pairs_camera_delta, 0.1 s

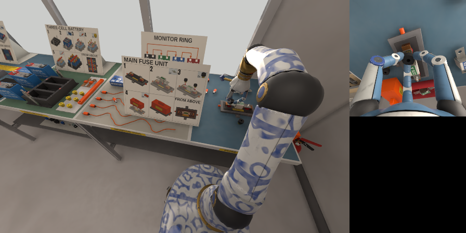R 320 -90 672, 1 62 78, 87 -40 30, 21, tips 0 -18 146, 18 11 145, -16 7 146. Base. Camera 541, 0 -61 -79

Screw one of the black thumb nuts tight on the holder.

position x=-3 y=-2 z=+1 rotation rx=+0.5 ry=+18.1 rz=+23.5 grip=-15 thumb thumb_x=+0 thumb_y=+10 thumb_z=-4 index index_x=-8 index_y=-7 index_z=-4 middle middle_x=+13 middle_y=-6 middle_z=-7 | base forward=+0 left=+0 turn_left=+0.0
